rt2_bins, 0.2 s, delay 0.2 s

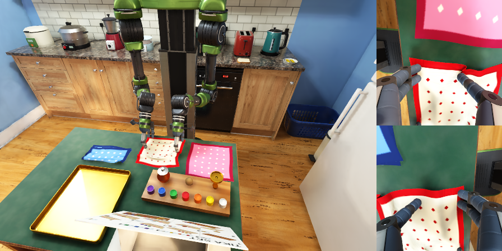R 439 -78 819, 4 0 -100, -100 2 -4, 70, tips 0 -44 146, 12 44 147, -12 42 147. L 443 97 819, 4 0 -100, 100 -2 4, 70, tips 0 44 146, 12 -43 147, -12 -43 147. Base. Camera 1143 258 1534, -77 -12 -63, -15 99 0

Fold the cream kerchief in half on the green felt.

0 126 128 128 128 128 128 105 128 128 128 128 128 128 128 128 128 128 128 128 128 128 128 107 128 128 128 128 128 128 128 128 128 128 128 128
